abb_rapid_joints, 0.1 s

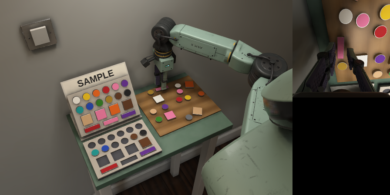R joints 58 100 -87 89 -80 94 -49, 767 -122 45, -1 1 -100, -99 17 1, 24. Torso joints 561. Base. Camera 63 354 833, 61 -35 -72, -51 -86 -1
MoveAbsJ [57.9,100.0,-86.7,88.9,-79.7,93.6,-48.5], vmax, fine, tool0;
g_MoveTo 24.2;
Set_torso [560.7];
Set_base [0.0,0.0,0.0];

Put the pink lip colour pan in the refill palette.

MoveAbsJ [57.9,99.9,-86.9,88.9,-80.0,93.2,-47.6], vmax, fine, tool0;
Set_base [-0.1,0.0,0.0];
